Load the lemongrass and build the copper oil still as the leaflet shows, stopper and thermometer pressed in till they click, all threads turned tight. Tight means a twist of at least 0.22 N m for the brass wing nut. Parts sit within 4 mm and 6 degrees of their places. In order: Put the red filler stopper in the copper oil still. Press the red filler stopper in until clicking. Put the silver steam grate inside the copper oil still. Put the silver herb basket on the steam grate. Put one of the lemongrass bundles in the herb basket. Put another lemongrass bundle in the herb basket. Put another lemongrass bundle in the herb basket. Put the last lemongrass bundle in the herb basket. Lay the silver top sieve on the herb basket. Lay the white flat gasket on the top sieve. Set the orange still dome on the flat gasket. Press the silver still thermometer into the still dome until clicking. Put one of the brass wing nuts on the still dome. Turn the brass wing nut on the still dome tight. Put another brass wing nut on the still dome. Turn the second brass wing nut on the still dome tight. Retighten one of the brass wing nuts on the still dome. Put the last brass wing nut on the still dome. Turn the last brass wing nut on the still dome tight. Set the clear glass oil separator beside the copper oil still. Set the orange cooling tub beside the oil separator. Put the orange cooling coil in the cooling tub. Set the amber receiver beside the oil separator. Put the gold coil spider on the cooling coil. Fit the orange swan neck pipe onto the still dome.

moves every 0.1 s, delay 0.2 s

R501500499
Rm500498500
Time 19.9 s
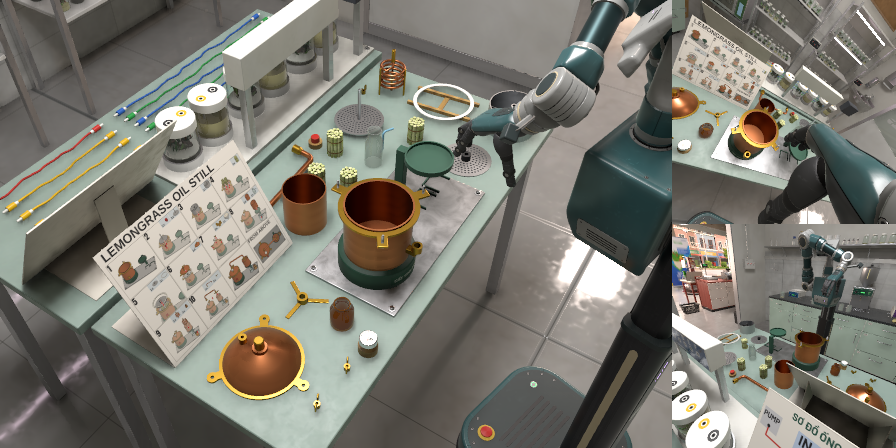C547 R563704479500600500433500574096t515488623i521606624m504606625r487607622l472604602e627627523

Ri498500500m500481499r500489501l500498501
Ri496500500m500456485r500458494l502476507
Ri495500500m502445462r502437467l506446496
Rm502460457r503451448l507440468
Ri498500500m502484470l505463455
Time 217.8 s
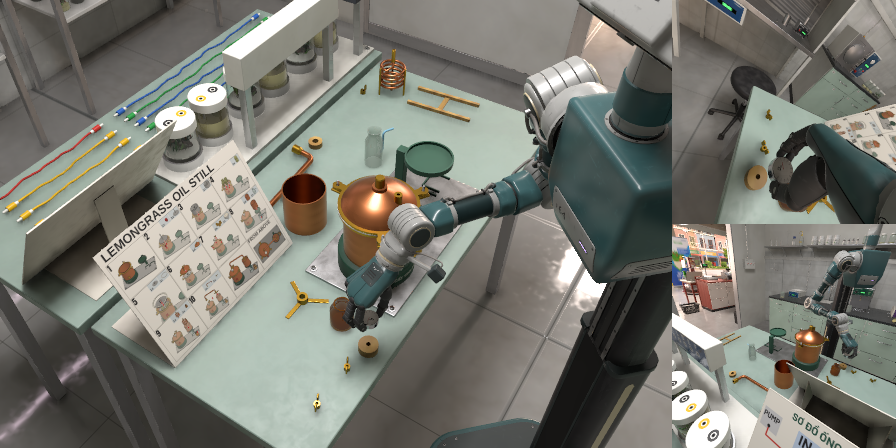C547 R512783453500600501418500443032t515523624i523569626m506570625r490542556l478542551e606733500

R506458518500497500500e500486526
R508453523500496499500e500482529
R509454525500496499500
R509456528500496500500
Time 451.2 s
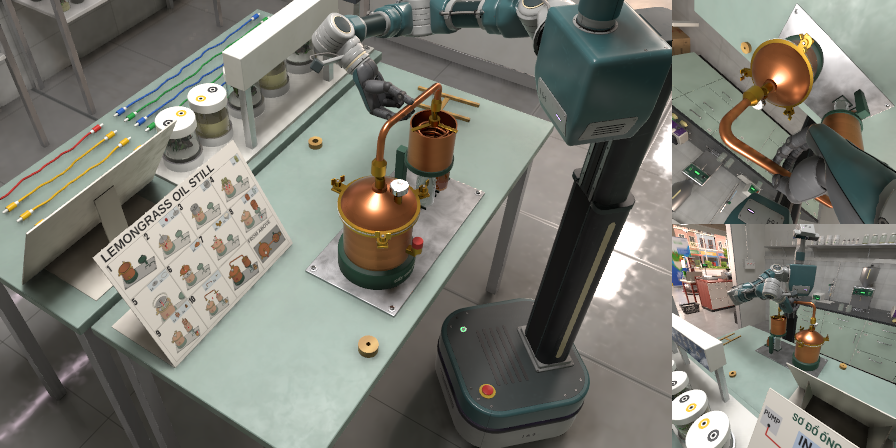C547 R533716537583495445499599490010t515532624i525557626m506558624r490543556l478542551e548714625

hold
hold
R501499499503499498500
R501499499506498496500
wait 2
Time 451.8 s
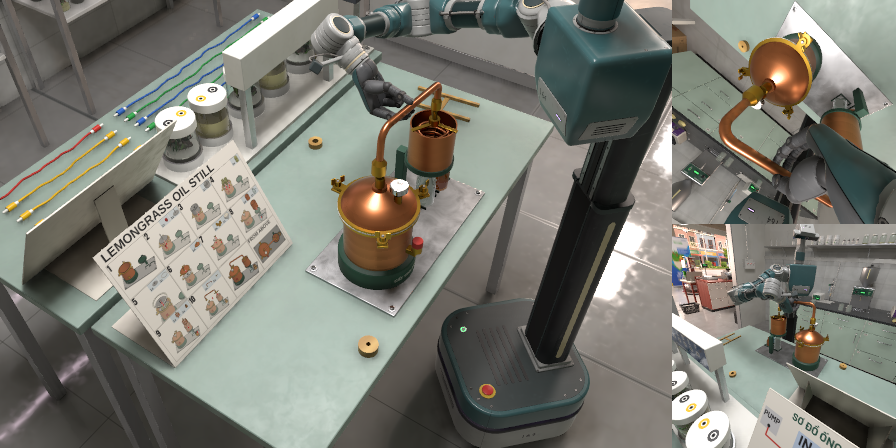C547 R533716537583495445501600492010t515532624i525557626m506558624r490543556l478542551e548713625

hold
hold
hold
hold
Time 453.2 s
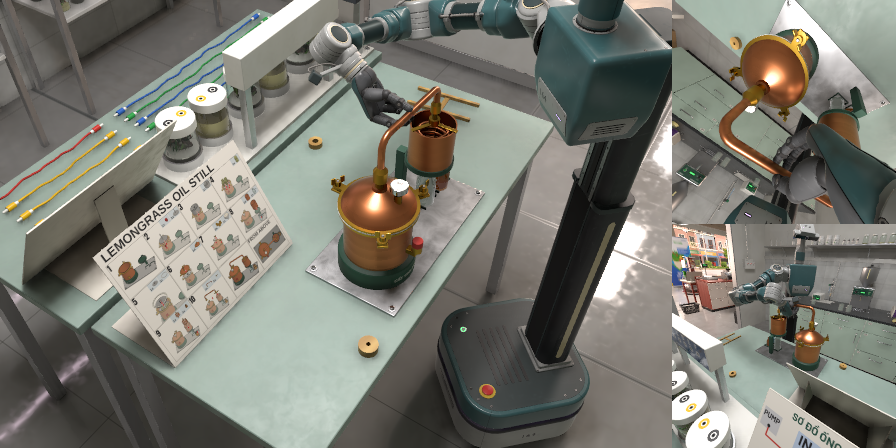C547 R533721537584495446503600495010t515532624i525557626m506558624r490543556l478542551e548715624

hold
hold
R501503499
R501507499
R501508499500500499500
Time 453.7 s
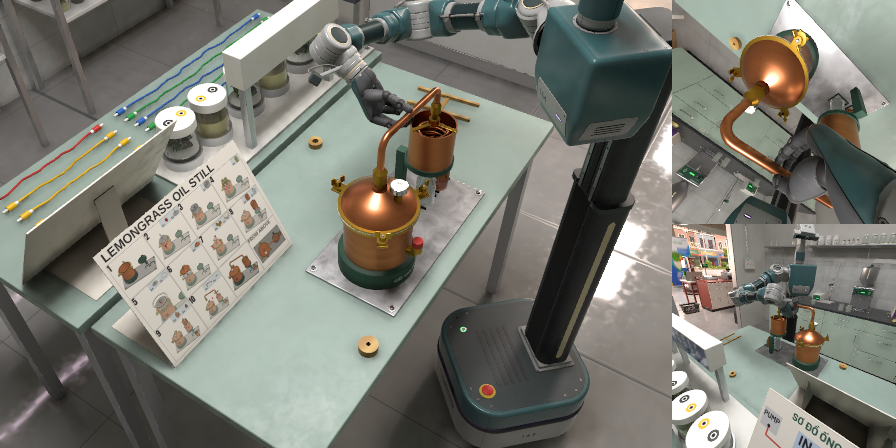C547 R533721537584495446503600495010t514532624i522557625m506558624r490543556l478542551e548715624

R502507499
hold
R502501499
hold
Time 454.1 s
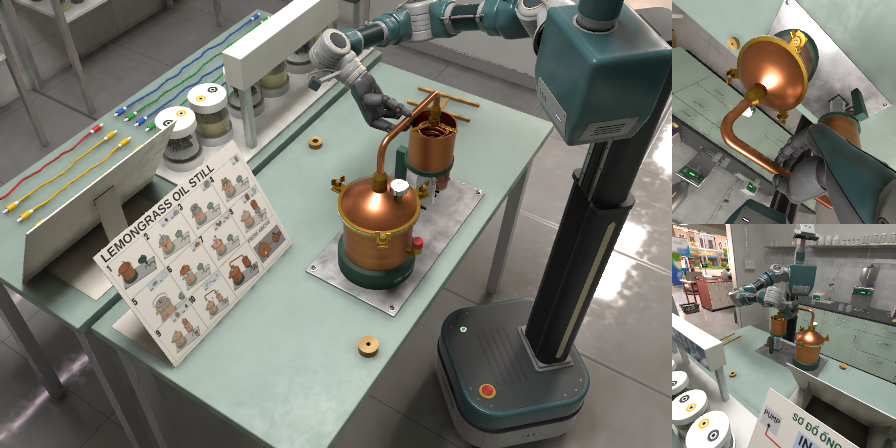C547 R533724537584494446504600494010t514532624i522557625m506558624r490543556l478542551e548716624

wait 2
Rt502512497i500493498m500496499
Rt500501500i500500501m500499500
Rt500499500i500501500m500501500
Rt500499499i499501499m500502499
Rt500499499i499502499m500502499
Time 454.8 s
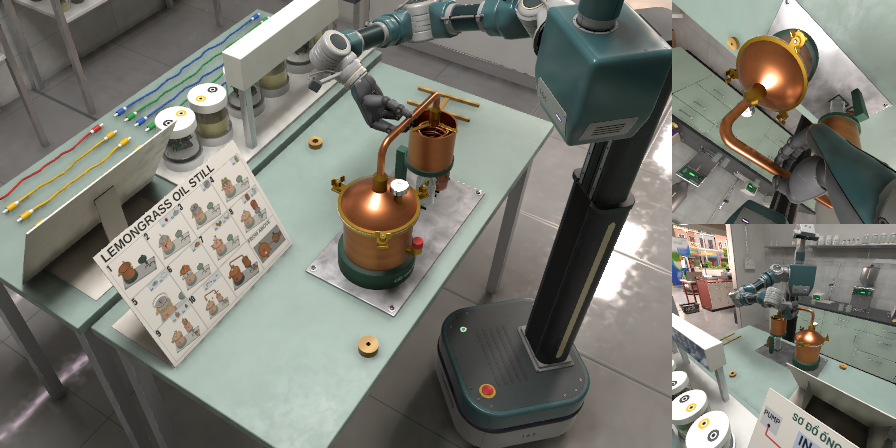C547 R533724537584494446504600494012t514531625i523558626m506558624r490543556l478542551e549716624

Rt500498500i500503500m500503500
Rt501493500i500509500m500508501r500499504l501498502
Rt501495500i501508500r500499503l500499503
Rt501497500i501506500m500505501r500498506l500498506
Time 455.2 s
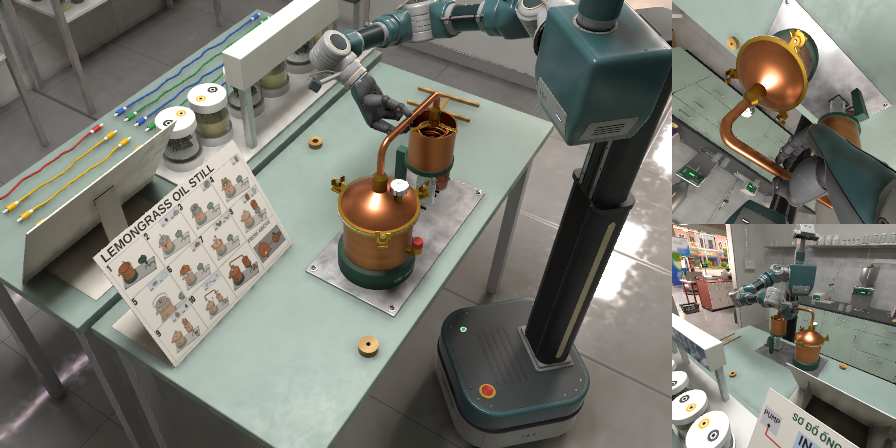C547 R533724537584494446504600495016t513529624i522560625m506561624r490543556l478542551e548716624

Rt501500500r500499504
Rl500500503
Rm500501500r500500502l501500502
Rr500500502
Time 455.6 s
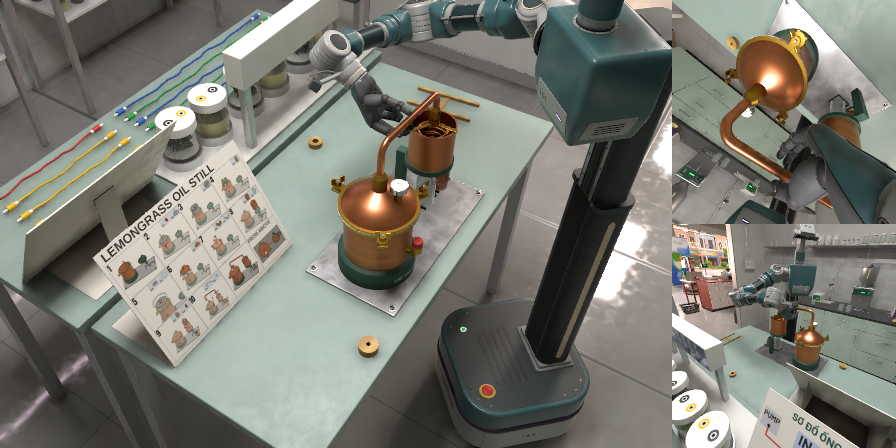C547 R533724537584494446504600495029t515524624i523569625m506568625r490541562l478539557e548716624

Rr500500502
Rr500500502l500500501
R496500502t500494500i500506500m500506500
R487501508t500489500i500512500m500512500
R479499513501501502500t500486500i500514500m500514500r500500501l501500500
R476494515503504504500
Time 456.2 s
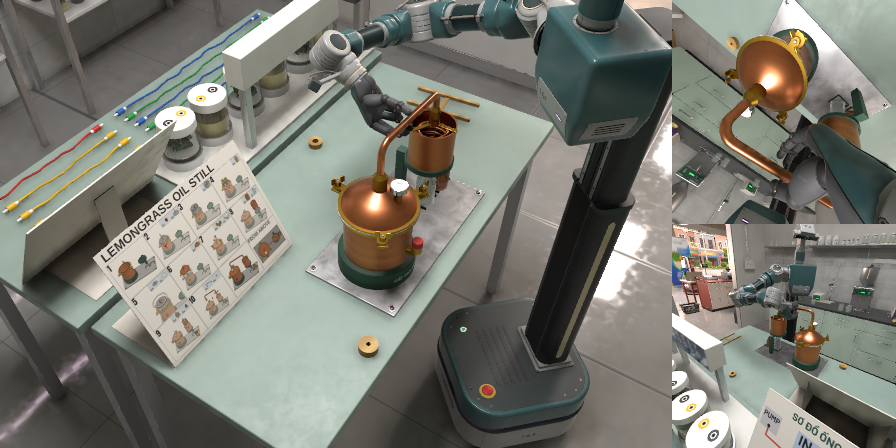C547 R532725537584494446504600495032t515523624i523570625m506570625r490541565l478539559e548716623

R479488514505507506500
R484484512506510508500
R490484509506510508500
R494488506504508506500
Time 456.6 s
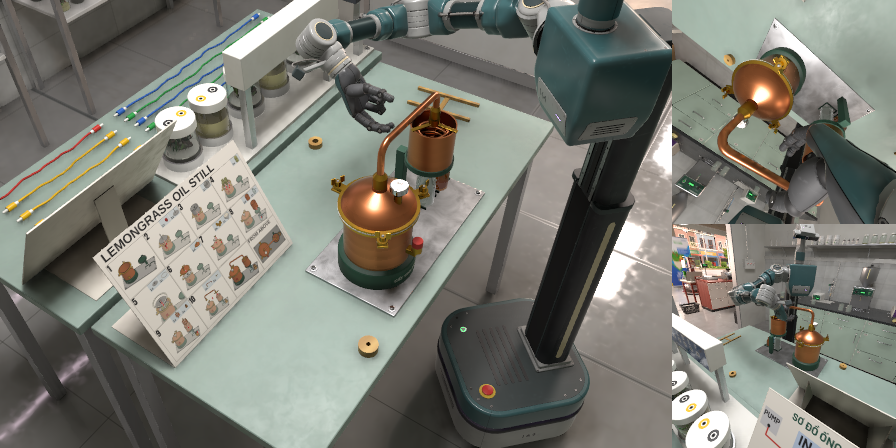C547 R521722544580502440497600500059t515510624i523584625m506584625r490540566l479539559e548711626

R497493502503505504500
R499496500
hold
R501500499
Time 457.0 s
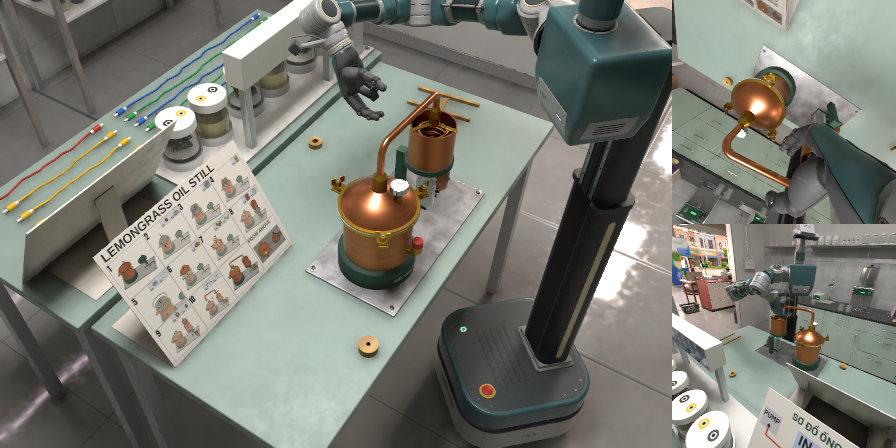C547 R518718546573512432490599506059t515510624i523584625m506584625r490540566l479539559e549708628

hold
hold
hold
hold
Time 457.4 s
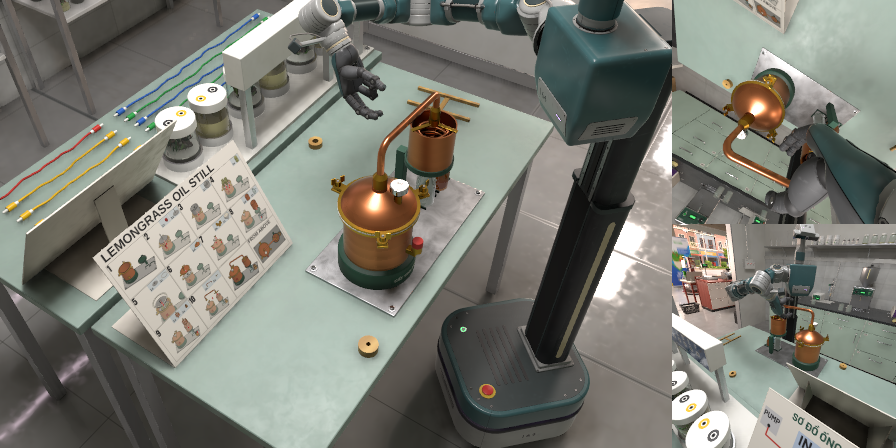C547 R518718546573512432490599506059t515510624i523584625m506584625r490540566l479539559e549708628

hold
hold
hold
hold
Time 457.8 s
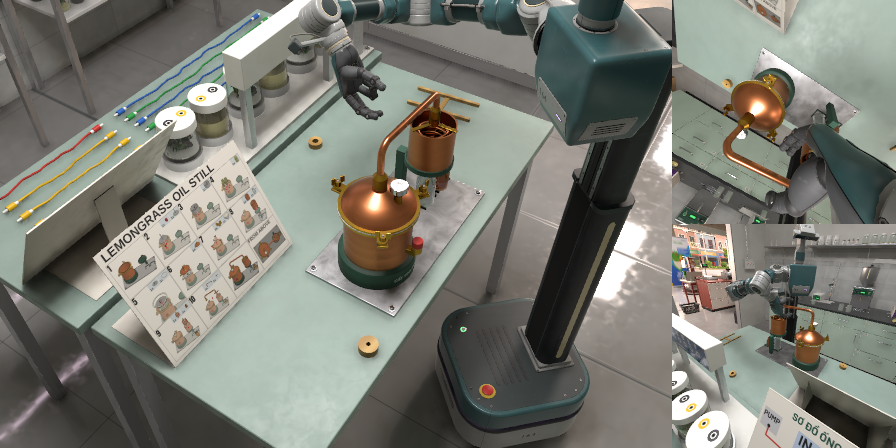C547 R518718546573512432490599506059t515510624i523584625m506584625r490540566l479539559e549708628

hold
hold
hold
hold
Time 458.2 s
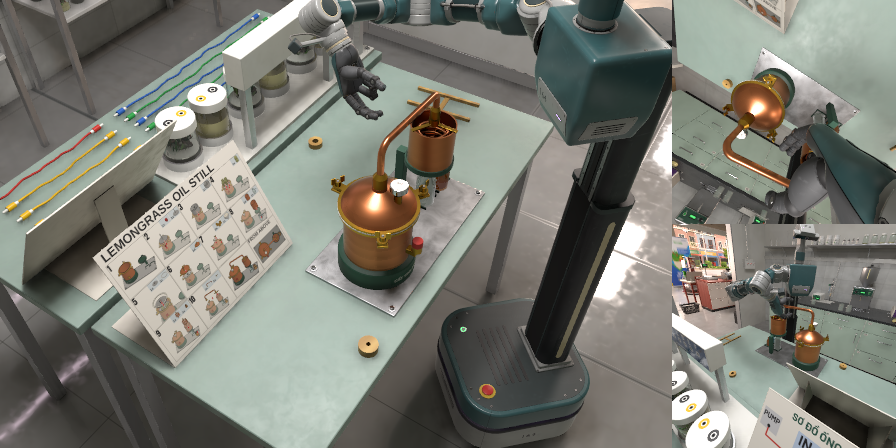C547 R518718546573512432490599506059t515510624i523584625m506584625r490540566l479539559e549708628

done
